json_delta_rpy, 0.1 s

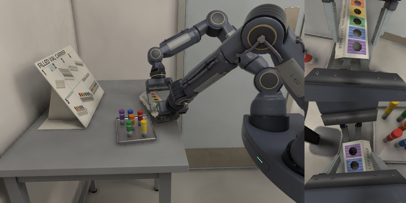R 508 -176 47, -11 49 -87, 97 25 2, 85. L 495 -137 18, 18 -66 -73, -97 -25 -1, 20. Base. Camera 562 744 448, -1 -93 -38, -100 2 -2

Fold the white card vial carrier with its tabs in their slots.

{"right": {"grip": 0.76}}
